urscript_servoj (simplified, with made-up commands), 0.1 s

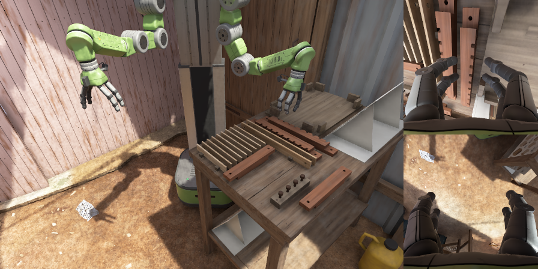R joints 15 5 84 26 115 153 19, 541 -320 266, 0 0 -100, 15 99 0, 126, tips 18 -74 147, 18 74 147, -18 74 147, -18 -74 147. L joints 56 -12 31 98 122 162 14, 312 445 102, 17 -15 -97, -71 67 -23, 49, tips 18 33 146, 18 -32 147, -18 -32 147, -18 32 147. Torso joints 791. Base. Camera 1356 187 722, -80 -12 -59, -10 99 -7
right: servoj([0.2630, 0.0932, 1.4599, 0.4500, 2.0138, 2.6732, 0.3328])
right: rq_move(0)
right: set_thumb([0.018, -0.074, 0.147])
right: set_index([0.018, 0.074, 0.147])
right: set_middle([-0.018, 0.074, 0.147])
right: set_ring([-0.018, -0.074, 0.147])
left: servoj([0.9860, -0.2122, 0.5372, 1.7063, 2.1259, 2.8353, 0.2470])
left: rq_move(156)
left: set_thumb([0.018, 0.033, 0.146])
left: set_index([0.018, -0.032, 0.147])
left: set_middle([-0.018, -0.032, 0.147])
left: set_ring([-0.018, 0.032, 0.147])
set_torso([0.791])
set_base([0.000, 0.000, 0.0000])

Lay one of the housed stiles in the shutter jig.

right: servoj([0.2642, 0.0961, 1.4565, 0.4491, 2.0149, 2.6721, 0.3325])
left: servoj([0.9845, -0.2137, 0.5376, 1.7086, 2.1253, 2.8356, 0.2483])
set_base([-0.002, 0.006, -0.0118])
